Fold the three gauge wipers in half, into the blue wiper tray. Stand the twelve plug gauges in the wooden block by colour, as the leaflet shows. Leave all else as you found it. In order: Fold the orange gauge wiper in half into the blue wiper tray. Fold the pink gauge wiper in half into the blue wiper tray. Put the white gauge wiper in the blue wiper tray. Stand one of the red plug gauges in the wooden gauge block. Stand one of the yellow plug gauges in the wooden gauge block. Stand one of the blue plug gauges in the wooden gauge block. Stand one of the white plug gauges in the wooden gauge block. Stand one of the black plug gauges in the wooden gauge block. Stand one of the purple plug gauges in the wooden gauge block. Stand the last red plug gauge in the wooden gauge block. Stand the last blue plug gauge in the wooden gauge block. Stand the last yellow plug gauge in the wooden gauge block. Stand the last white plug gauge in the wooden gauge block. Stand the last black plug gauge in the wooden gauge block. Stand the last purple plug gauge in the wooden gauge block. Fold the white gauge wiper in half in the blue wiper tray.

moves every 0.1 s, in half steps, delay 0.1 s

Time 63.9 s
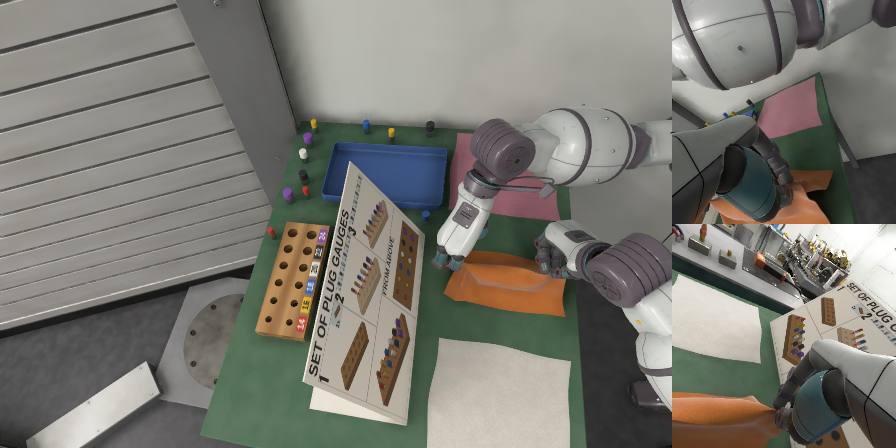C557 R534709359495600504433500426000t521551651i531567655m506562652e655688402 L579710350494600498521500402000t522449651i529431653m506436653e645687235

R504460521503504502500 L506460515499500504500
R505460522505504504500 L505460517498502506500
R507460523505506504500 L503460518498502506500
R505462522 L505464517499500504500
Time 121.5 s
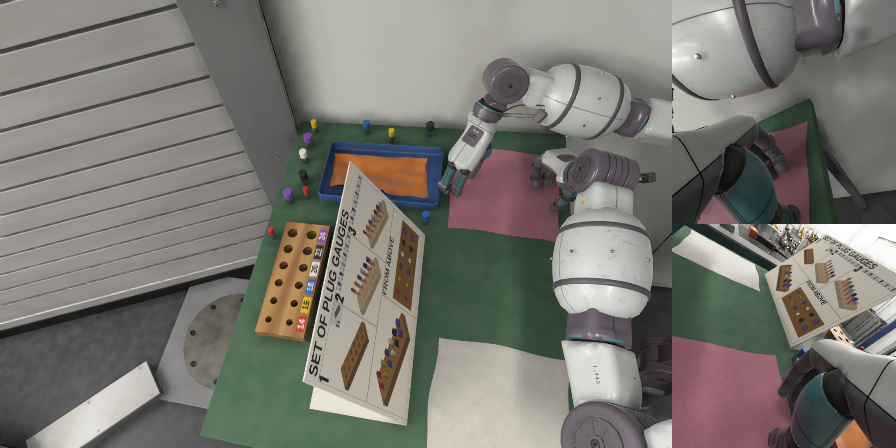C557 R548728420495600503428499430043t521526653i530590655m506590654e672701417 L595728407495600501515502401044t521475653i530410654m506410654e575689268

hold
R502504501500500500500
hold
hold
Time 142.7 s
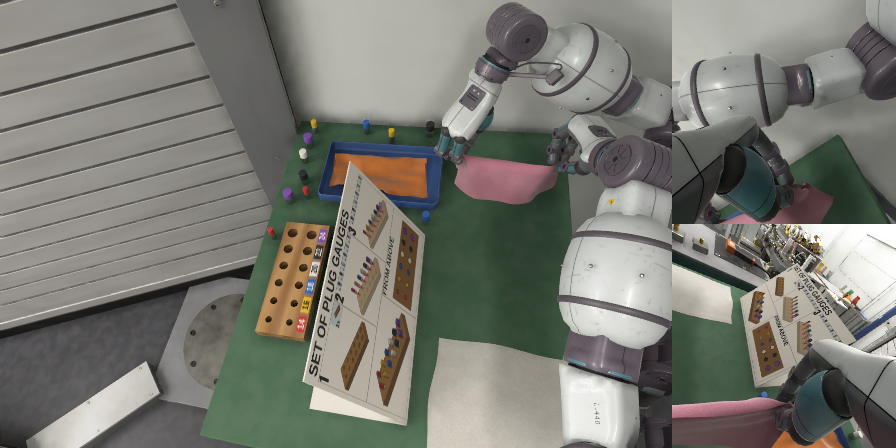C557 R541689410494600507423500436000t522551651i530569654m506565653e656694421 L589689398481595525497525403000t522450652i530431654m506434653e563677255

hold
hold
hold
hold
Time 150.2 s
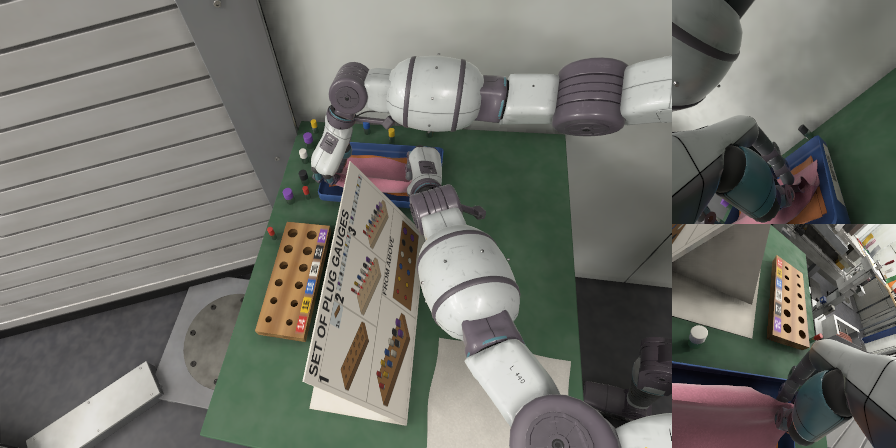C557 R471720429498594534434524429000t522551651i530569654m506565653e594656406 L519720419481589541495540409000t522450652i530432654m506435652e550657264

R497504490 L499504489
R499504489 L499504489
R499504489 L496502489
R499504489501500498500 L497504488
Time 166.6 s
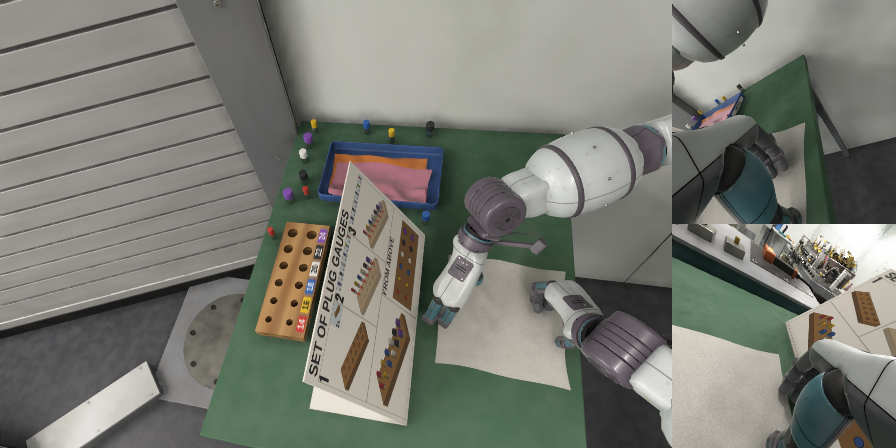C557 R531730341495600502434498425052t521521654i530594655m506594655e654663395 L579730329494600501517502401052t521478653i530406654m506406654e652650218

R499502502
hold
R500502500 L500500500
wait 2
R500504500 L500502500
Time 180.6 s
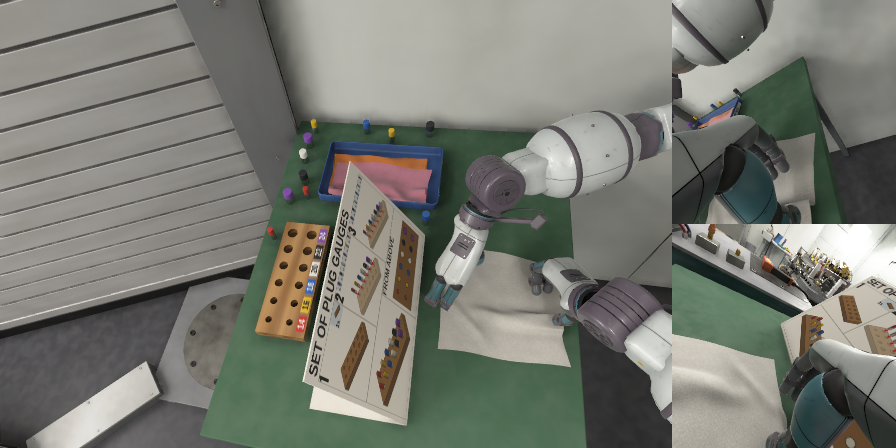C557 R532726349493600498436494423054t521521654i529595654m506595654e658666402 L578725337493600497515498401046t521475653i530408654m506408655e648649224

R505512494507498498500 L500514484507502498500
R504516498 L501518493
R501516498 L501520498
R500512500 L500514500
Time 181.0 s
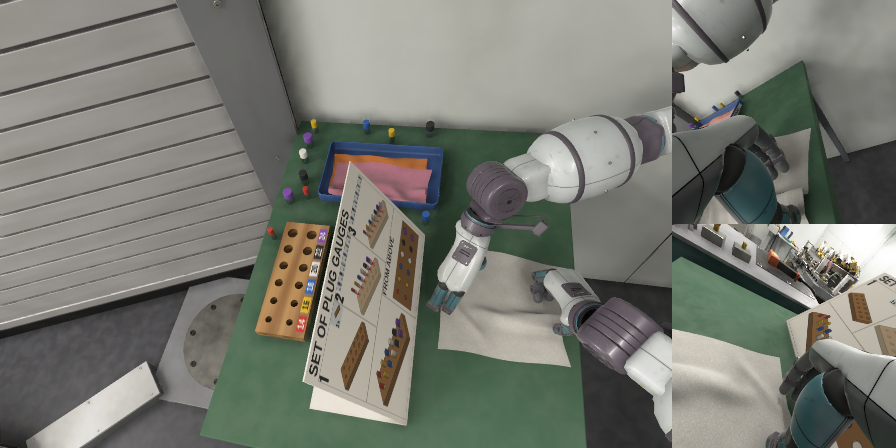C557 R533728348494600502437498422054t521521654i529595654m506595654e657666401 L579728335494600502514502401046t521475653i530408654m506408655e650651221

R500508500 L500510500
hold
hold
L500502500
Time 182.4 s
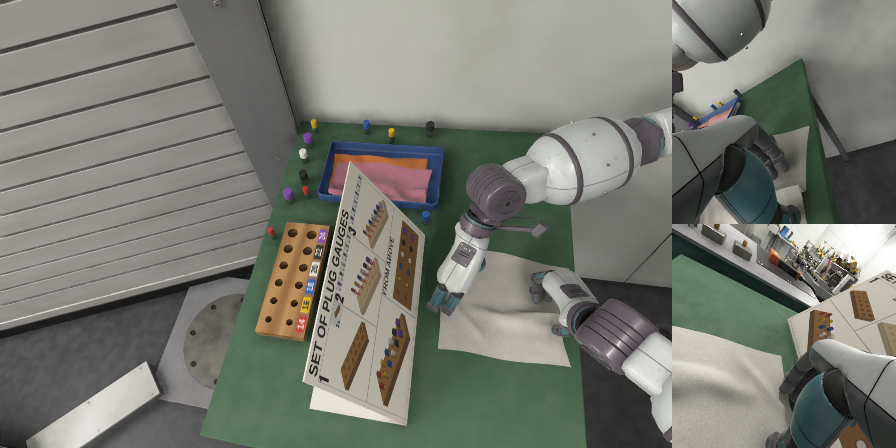C557 R533730348494600501437498422054t521521654i529595654m506595654e657666400 L579730335494600501514502401046t521475653i530408654m506408655e651653222

R500510500 L500510500
R500510500 L500512500
R500512500 L500512500
hold
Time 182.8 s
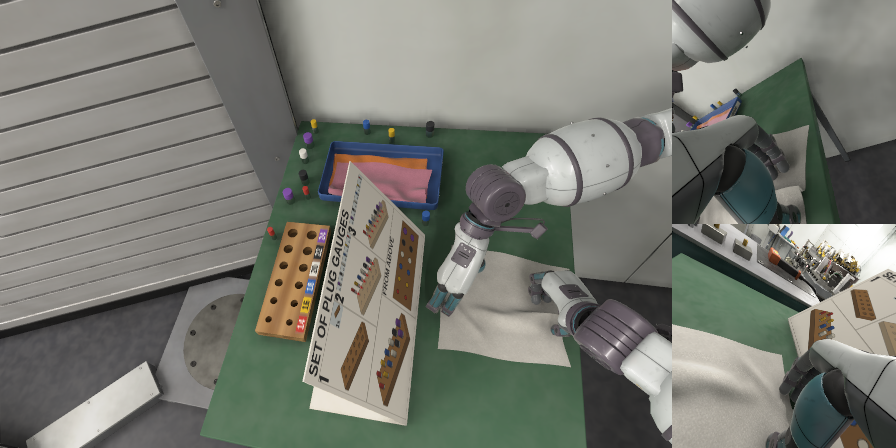C557 R533730348494600502437498422054t521520653i529595654m506595654e657665400 L578730335494600501514502401046t521475653i530408654m506408655e651653222

L498512499t500501501
Ri501500500 Lt501501501
hold
R499510502
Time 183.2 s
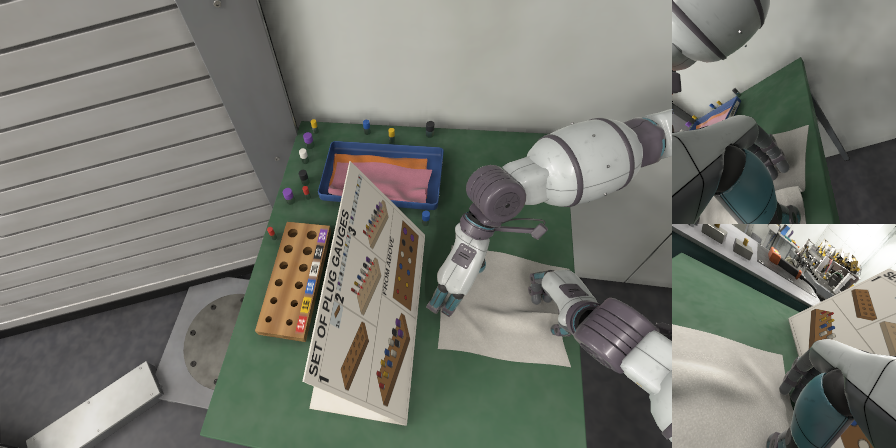C557 R533730348495600502437498422054t521521653i530595654m506595654e657665399 L579730335494600501514501401046t521475653i530408654m506408655e650653223

Rt501500500 L498510499
L498508499
Lt502502500
Rt502500500
hold
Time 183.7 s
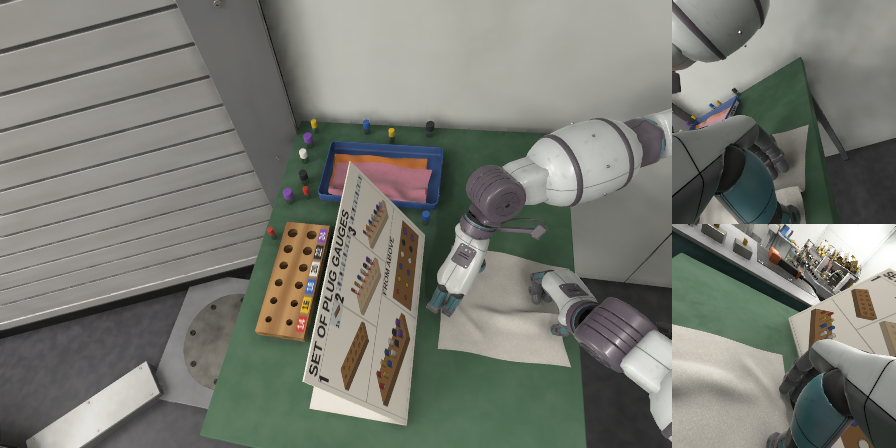C557 R533730348494600502437498422054t521520653i530595654m506595654e657665399 L579730335494600501514501401046t521475653i530409654m506408655e650653223

Rt502501500 Lt502502501
hold
Rt501504500i500497500m500496500 Lt501498500i500503500m500504499
R500508500t500505500i500495500m500495500 Lt500495500i500504500m500505500
Rm500495500 Li500504500m500505500
R500510500i500495500 Li500502500m500501500
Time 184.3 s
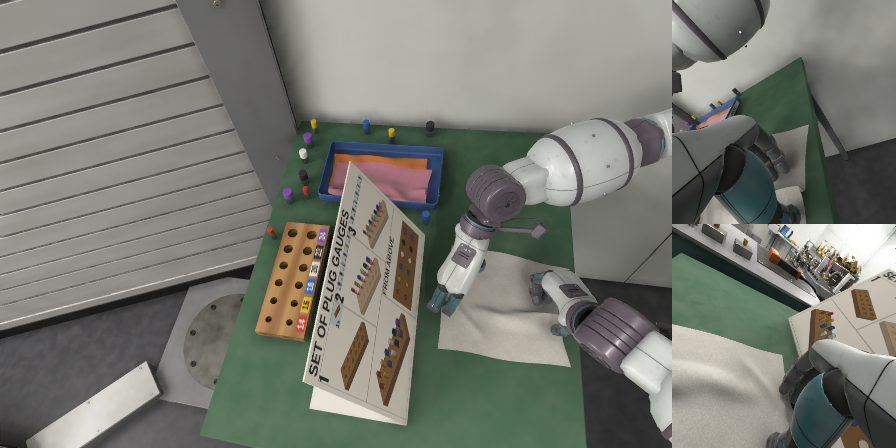C557 R533730348494600502437498422051t521521653i530594655m506591654e657666400 L579730335494600501514501401042t521474653i530411654m506412654e650653222

Rt501505500i500496500 Lt501487498i500506499m500503499
Rt501502500i500499500 Lt502480496i500511498m500505498
R499512502t501509499i500495499m500497499 L499510502503500500500t502479496i500511498
Rt502517497i500490498m500495498 L499510502t501487497m500504499
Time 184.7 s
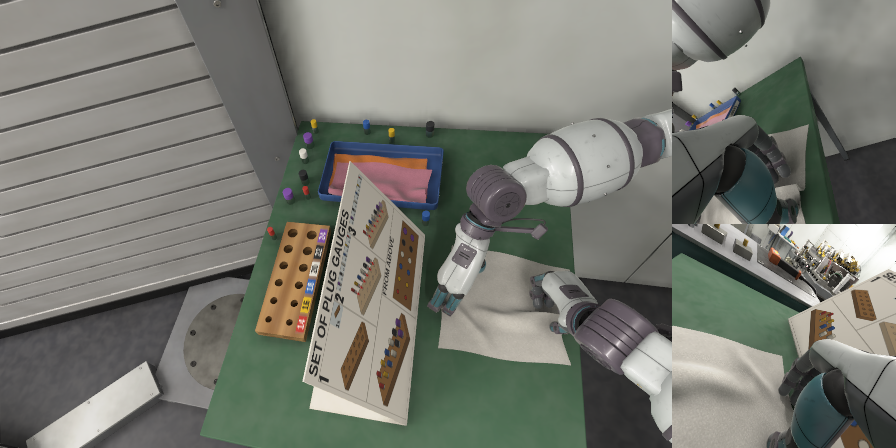C557 R533730348494600502437498422049t521521653i530592655m506589654e657666400 L579731335494600501514502401019t522459651i529421653m506417653e651653222

Rt502521496i500487497m500494498 Lt500498500i500502500
Rt502520496i500490498m500495499 L500510497t499505502i500500501m500501501
R498508499t501513498m500496500 L500510497t499506502i500498501
R498508499t500503500i500498501 L500512497t499506502m500501501
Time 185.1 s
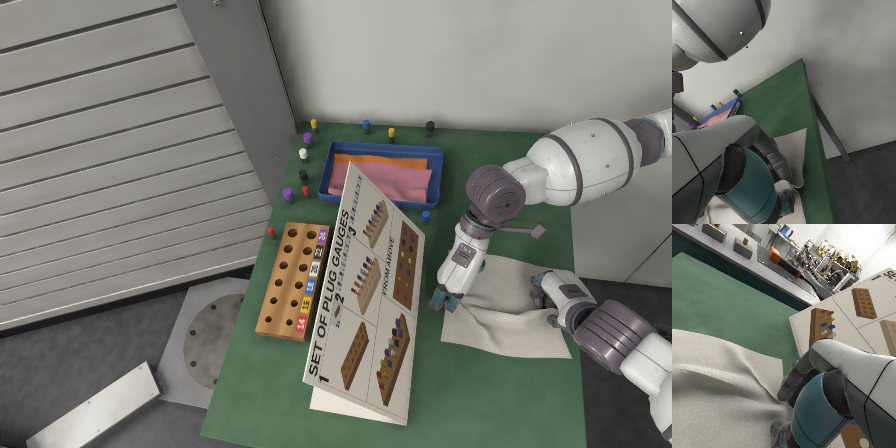C557 R533731348494600502437498422022t523539650i530581652m506583652e657666400 L578731335494600502514503401014t522456651i529423653m506419653e651654222

R500508500t499496502i500500501m500499501
R500510500t499495502m500499501 Lt499506502
R500512500t499496502i500502501 Lt499507502
Rt499495501
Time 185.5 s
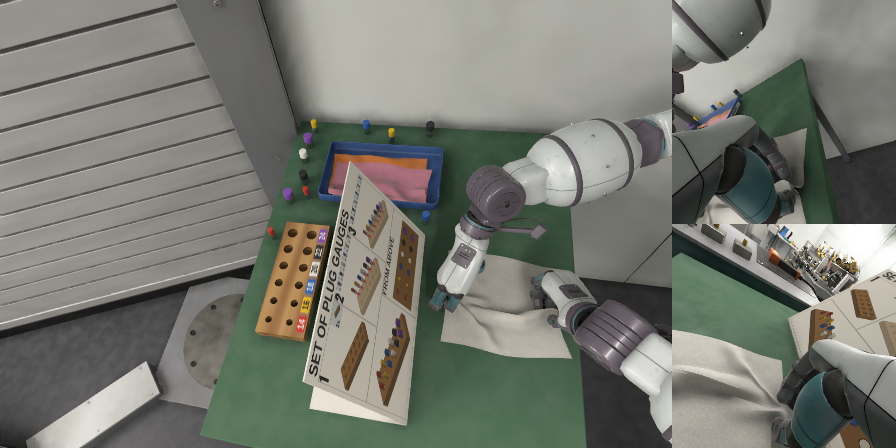C557 R533731348494600501437497422021t522539651i530580653m506581654e657666399 L579731335494600502514503401014t522456651i529423653m506420654e651654222

R500514503t499495501m500499500 L498512496
R500514503 Lt499508502i500497501
Ri500502501
Rt499494502m500500501
hold
R500512503
Rm500499500 L498510496
Rt500495501
Rm500499500
hold
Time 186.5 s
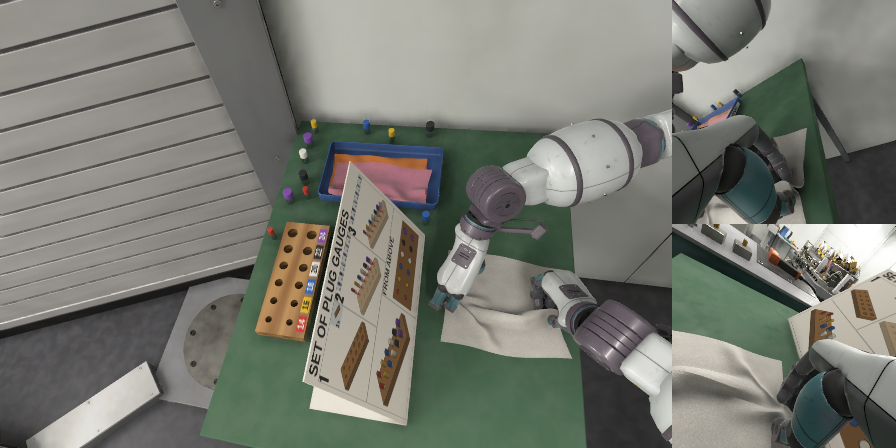C557 R533731348494600501437497422020t522539652i529580653m506579655e657666399 L579731335494600502514503401015t522457651i529422653m506420654e651654222

hold
Lm500500501
Rm500501500 Lm500499501
Rt499494502i500503501m500503500 Lt499508502i501497501
Rm500504500
R500512503t499493502i501503501 Lt499510502i500496501
Rt499492502i501504501m500501500 L500512497t499511503
R500512503t499491502 Lt499512503i500495502
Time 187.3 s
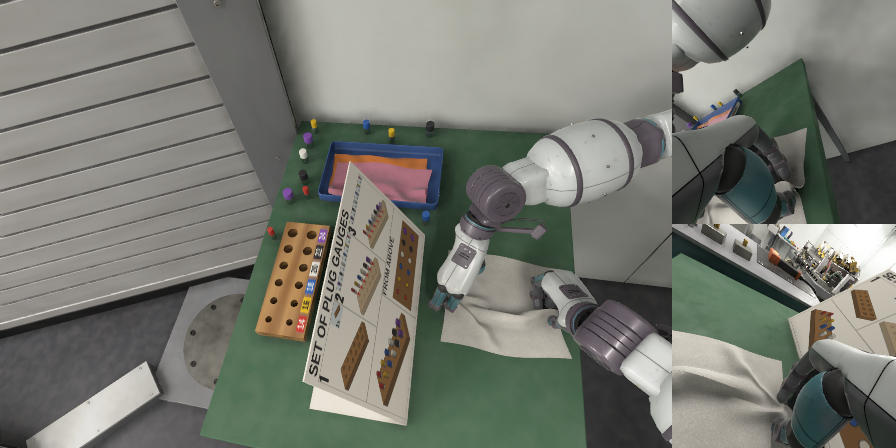C557 R533731348494600501437497422022t522539652i530580654m506583655e657666399 L578731335494600502514503401017t522458651i530421654m506419655e651653222

Rt499490502 Lt499513503
Rt499490502i500504501 Lt499514502i501496501
Rt499489502 Lt499514502
Rt499488502 Lt499514502
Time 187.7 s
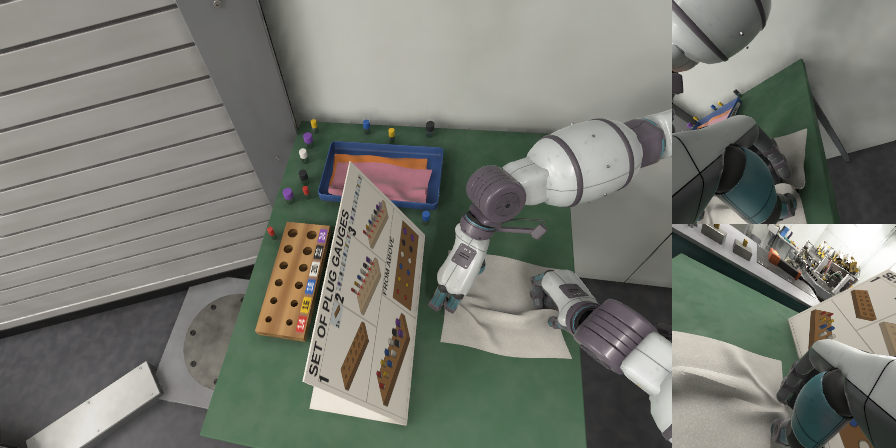C557 R533730348494600501437497422025t521537653i530582654m506583655e657666399 L579730335494600502514503401022t521462652i530419655m506419655e651653222

Ri500503501 Lt499514502
Rt499488501 Li500497501
Rt500488501
Rt500501501i500497500m500496500 Lt500502501i500503500m500504500
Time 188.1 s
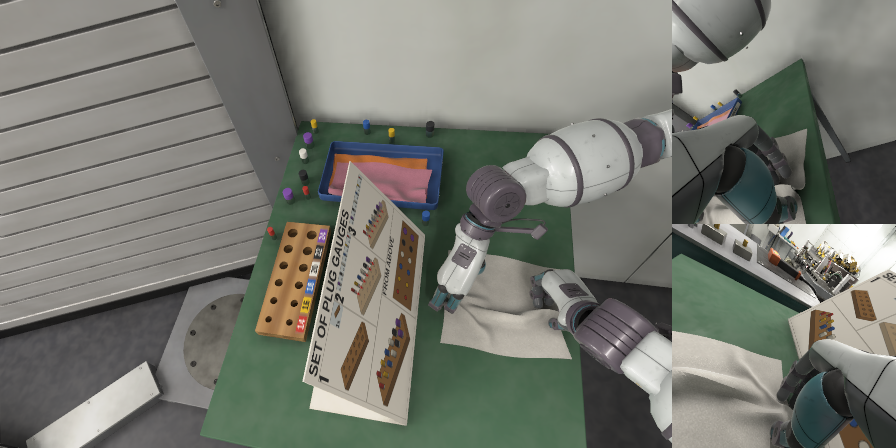C557 R533730348494600501437497422031t521532653i530583655m506583655e657666399 L579730336494600502514503401026t521465653i530418655m506419655e651653223

R499512504t500504500i500494500m500495500 L499512494t500497501i500506500m500505500
Rt501506500i500493500m500495500
Rt500507499i500493499m500496500 L498510496t500496500
R500512503t501508498i500493498m500498499 Lt501493498i499507498m500504499
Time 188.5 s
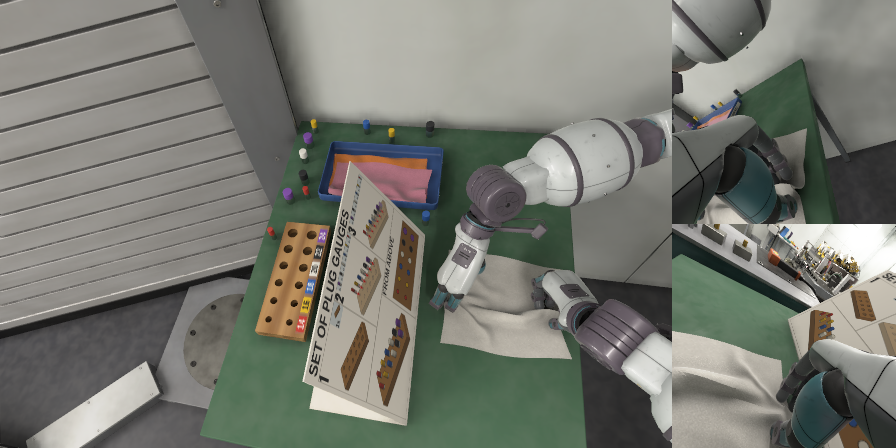C557 R533730347494600501437497422021t521537653i530580656m506577655e657666399 L579730335494600502514502401017t521462653i530423655m506424655e651653222

Rt501514496i500488496m500496498 Lt501487496i499510497m500506498
Rt502518494i500485495m500494497
Rt501514496 Lt501491498i500504499m500502499
Lt500499500i500501500
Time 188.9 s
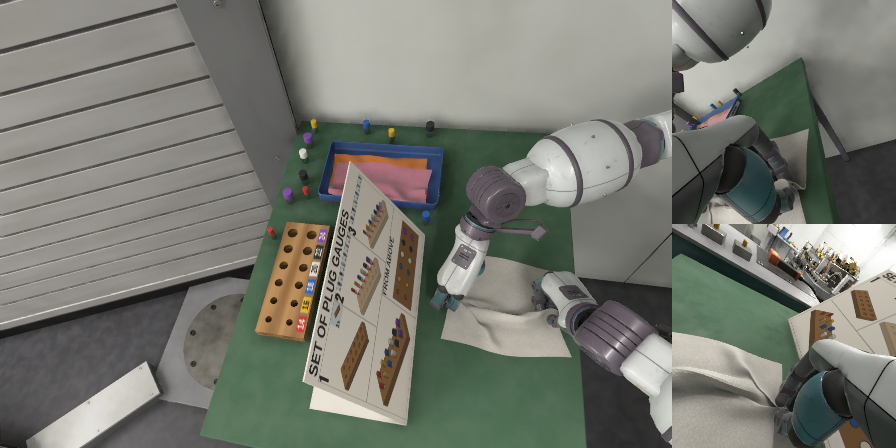C557 R533731348494600501437497422000t523551649i530571652m506571652e657666400 L578731335494600502514502401001t522452651i529431653m506429653e651653222

Rt500505499 Lt500502501i500499501m500499501
R500508503t500503499i499495499m500500501 Lt500503501i500498501
Rt500501500i499496499 Lt500504501
Rt500498501i499497500m500501501 Lm500501500
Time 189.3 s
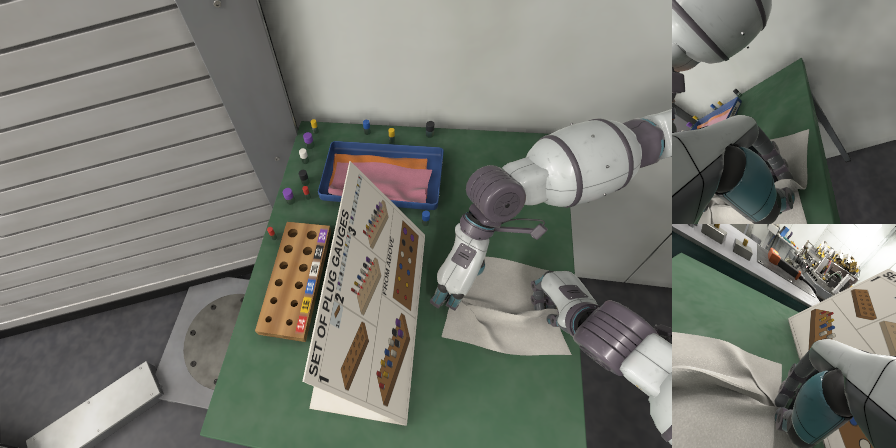C557 R533731348494600501437497422000t523551650i530571653m506571652e657666400 L578731335494600502514503401003t522454651i529431653m506428654e651653222

Rt499496501i500499500m500501501 Lt500503501i500498501
Rt499495502i500500501 Lt500503501i500498501
Rm500501501 Li500497501m500500501
Rt500496502i500501501
Lt500503501
Rt500501500i500499500m500499500 Lt500499500i501500500m500501499
R499508502t501507498i500494498m500496499 Lt500493498i500504498m500503498
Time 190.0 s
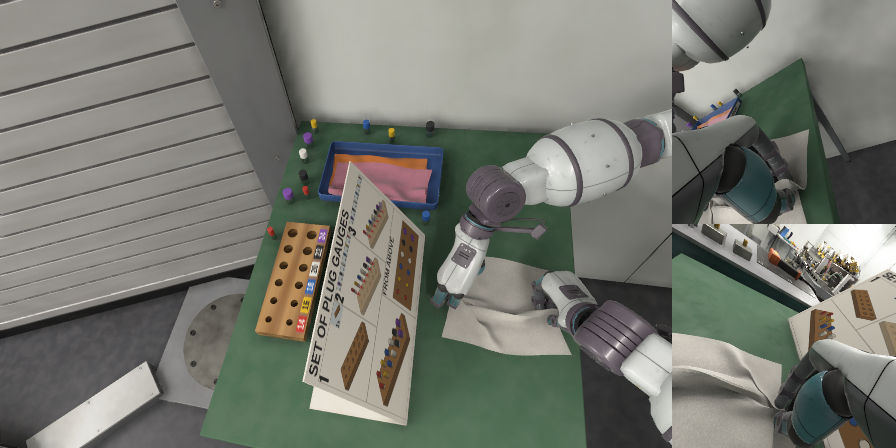C557 R533731348494600501437497422003t522547652i530570654m506572654e657666399 L578731335494600502514503401004t522455652i529430654m506429655e651653222

R499506502t501514495i500490496m500494498 Lt501486496i500509497m500505497
L500506500t501486496m500505498
L500504500
R502504501t501511496 Lt501487496i500508497
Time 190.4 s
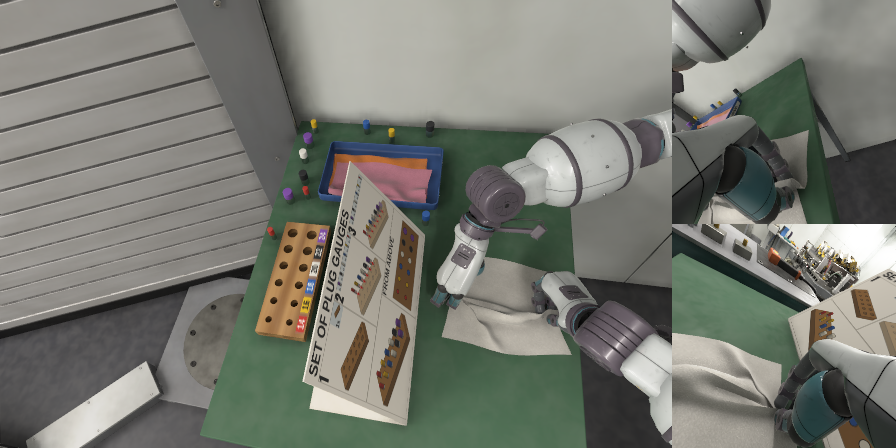C557 R533731348494600501437497422000t522550651i530569653m506568652e657666399 L578731335494600502514502401000t522452652i530432653m506432653e651653222

Lm500504499
Ri499490497m501498499 L500502500t501487495i499509497
Lt501486495i499509497m500505498
L499504502
Rt501512496
hold
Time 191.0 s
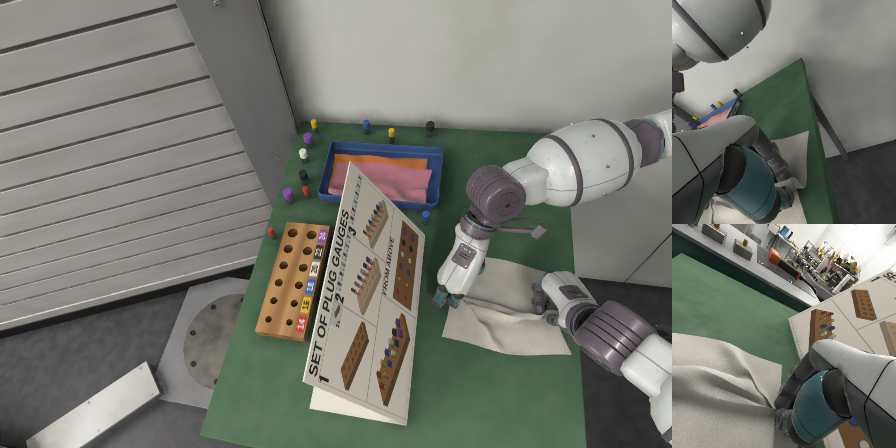C557 R533731348494600501437497422000t522550651i530569654m506567652e657666400 L578731335494600502514503401000t522452652i529432653m506432653e651653222

hold
R499496502m500497500 L502496501
R498486503i500490496 L502486501499500502500
R498472503502500501500i500489496 L500472503
R500464503502502501500t501513495 L502462504499500502500
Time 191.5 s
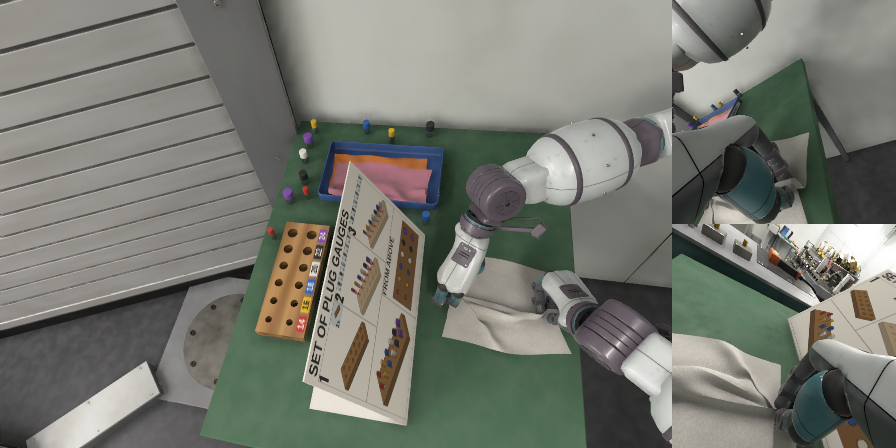C557 R533729348494600501437498422000t522550651i530569654m506566653e657666400 L578729335494600501514502401000t522452652i529432654m506432653e651653222

R503458502502502501500 L505458504499498502500
R502456504503502502500 L505456504500500503500
R501454506 L503456505500500503500
R501456506502502501500 L504456508
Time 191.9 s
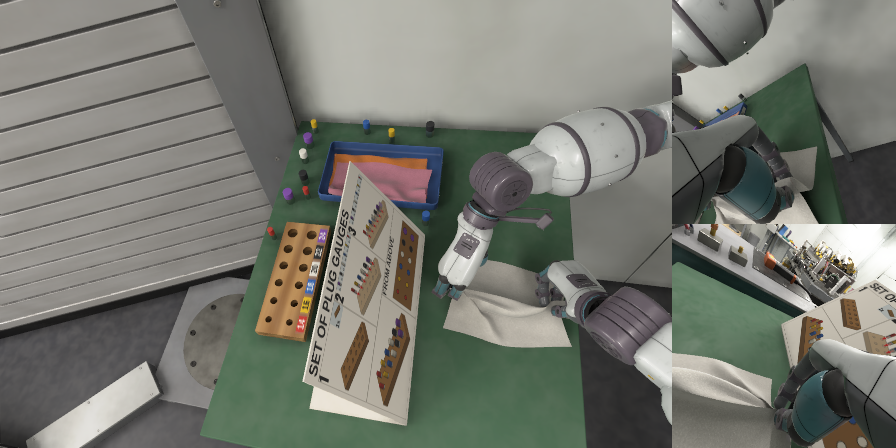C557 R533720349493600503436498423000t522550651i530569654m506566653e658665404 L579720336492600501514502401000t522452652i529432654m505432653e650649220

R502456507503502500500 L505456509
R505456509504502501500 L508454509500500500500e492476491
R510454510504504501500 L511456509502502501500
R511456512504504498500 L514458508502502501500i500510496
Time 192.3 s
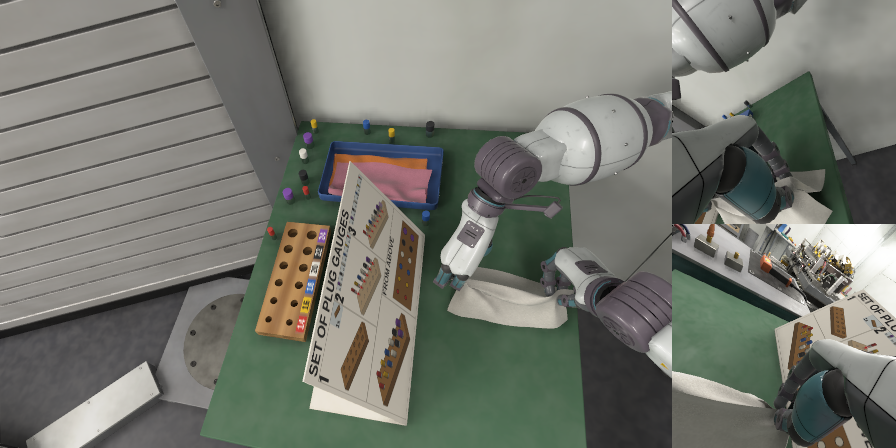C557 R534710351492599506435499424000t522550651i530569654m506566653e658664409 L580710338491600501514503401000t522452652i529432654m505432653e648644218

R513454510504502498500 L513456510502502501500
R511456512506502499500 L514456511503502502500
R513460513506504499500 L517460511
R514458511504504498500 L518460512503500500500
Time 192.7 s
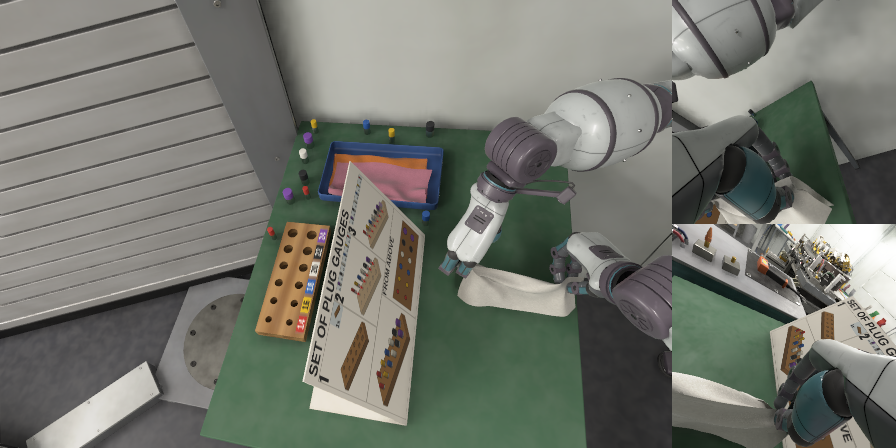C557 R537701353492599510434502425000t522550651i530569654m506566653e658662413 L583701340489599503512505401000t522452652i530432653m505432653e648642216

R516456512505504497500 L516456512504502501500
R514458514505504497500 L516458512
R513464513504504498500 L515462510503502500500e497484495
R511466509504502498500 L513468510e497484495
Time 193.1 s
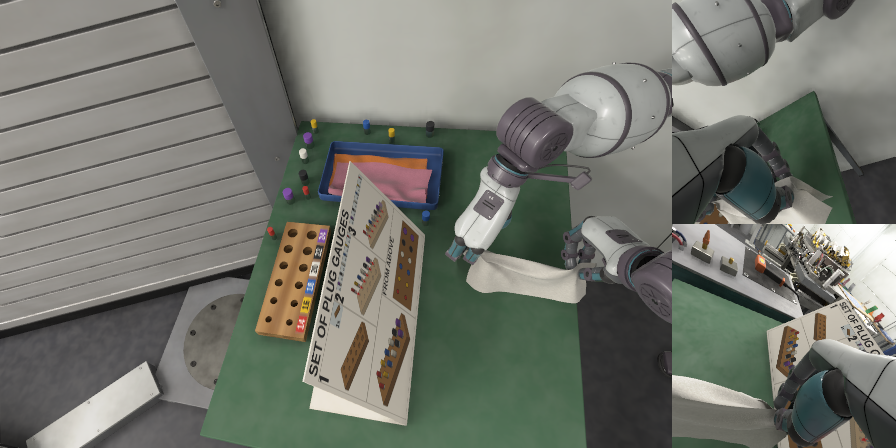C557 R540693356494599513432505427000t522550651i530569654m506566653e658661416 L585693342488599505511507401000t522452652i530432653m505432653e648640215

R509474507504502498500 L509476507503500500500e498490496
R505482507 L506482505
R502494504 L504492501
hold
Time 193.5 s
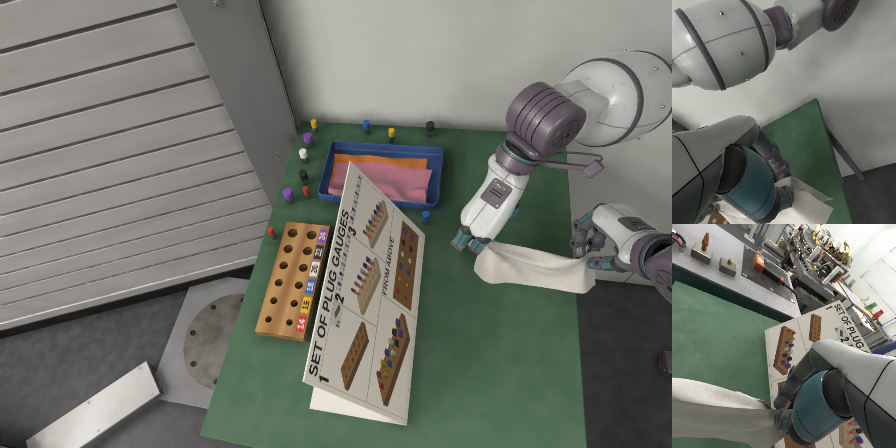C557 R542687358494599515431507428000t522550651i530569654m506566653e658659419 L588687344488599507511508401000t522452652i530432653m505432653e647637215

hold
hold
R500500500
hold
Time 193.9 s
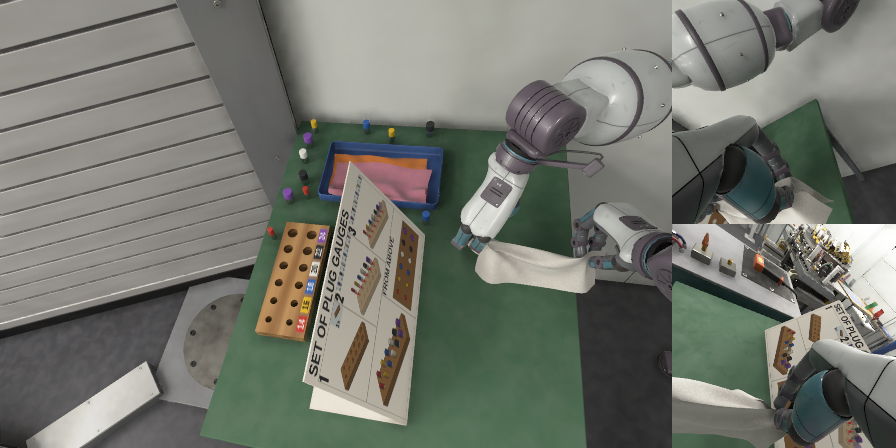C557 R542687357495599515431507428000t522550651i530569654m506566653e658659418 L588687344488599507511508401000t522452652i530432653m505432654e647637215

hold
hold
hold
hold
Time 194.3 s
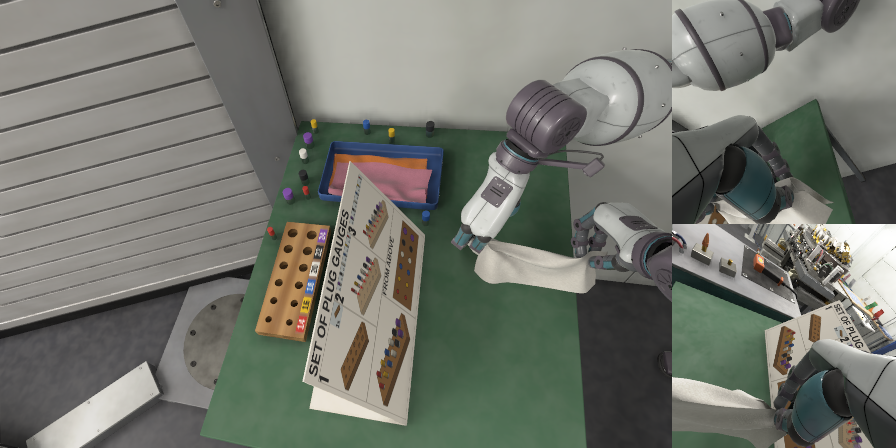C557 R542687357495599515431507428000t522550651i530569654m506566653e658659418 L588687344488599507511508401000t521452652i530432653m505432654e647637215

hold
hold
hold
hold
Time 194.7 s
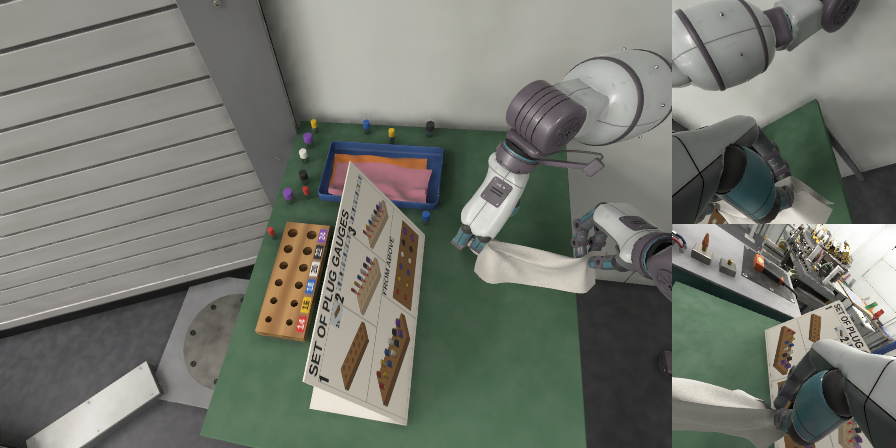C557 R542687357495599515431507428000t522550651i530569654m506566653e658659418 L588687344488599507511508401000t521452652i530432653m505432654e647637215

hold
hold
hold
hold
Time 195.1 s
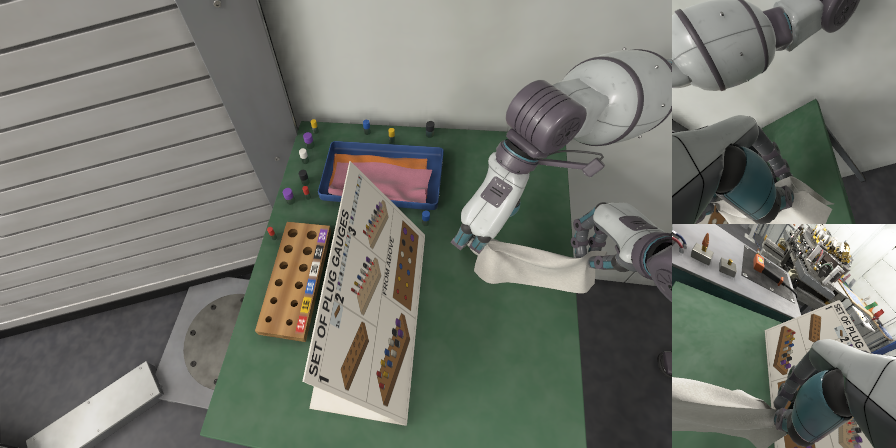C557 R542687357495599515431507428000t522550651i530569654m506566653e658659418 L588687344488599507511508401000t521452652i530432653m505432654e647637215

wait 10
L500500500
hold
hold
hold
hold
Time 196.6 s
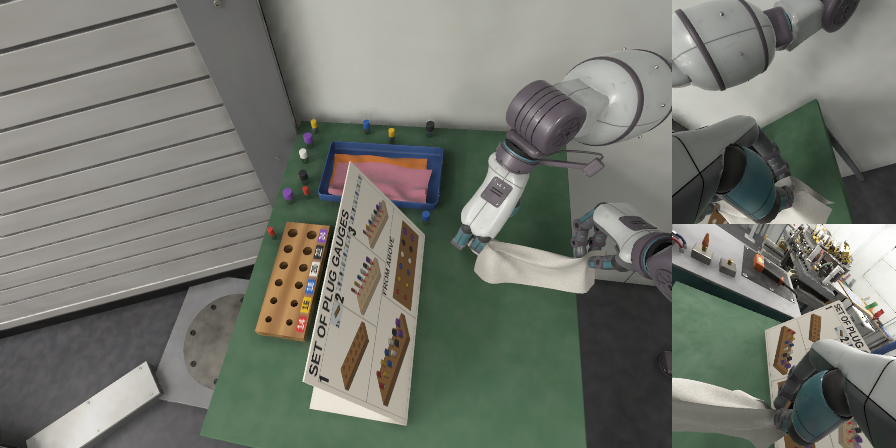C557 R542687357495599515431507428000t522550651i530569654m506566653e658659418 L588687344488599507511508401000t521451652i530432653m505432653e647637215

hold
hold
hold
hold
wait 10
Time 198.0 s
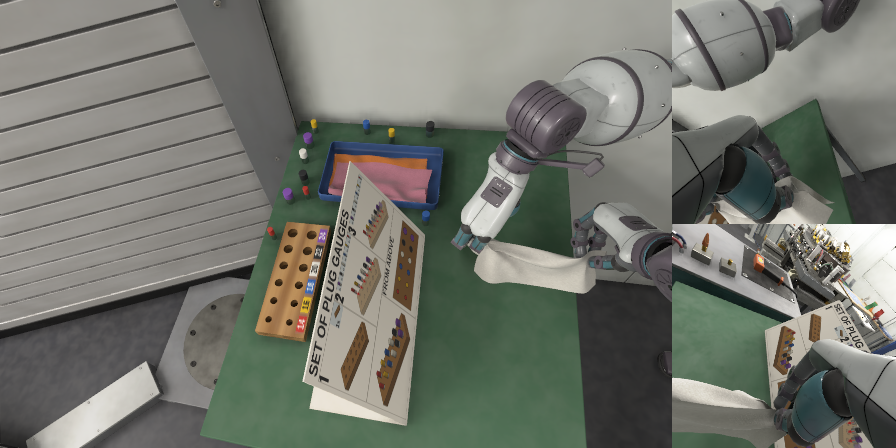C557 R542687357495599515431507428000t522550651i530569654m506566653e658659418 L588687344488599507511508401000t521451651i530432653m505432653e647637215

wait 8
B501500498
B503504494
B506509487
B510516478
B515521470
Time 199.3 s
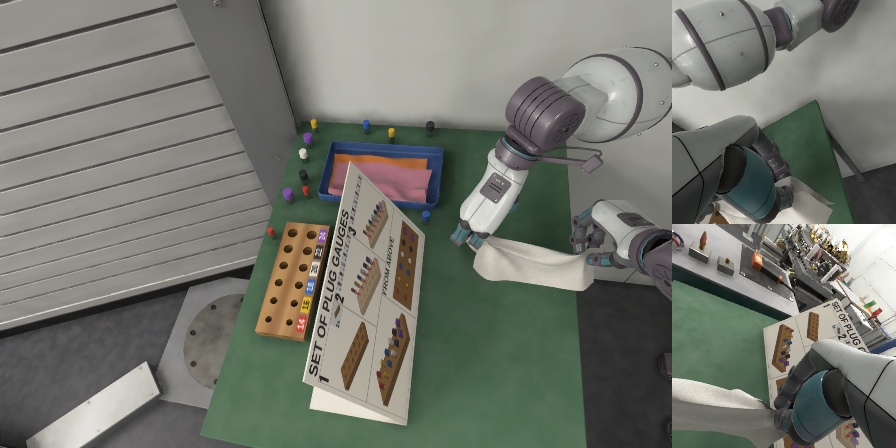C557 R541687360495599515429507430000t522550651i530569654m506566653e658659419 L587686346488599507509508401000t521451651i530432653m505432653e644637215

B519526463
B522530458
B524533453
B525535450
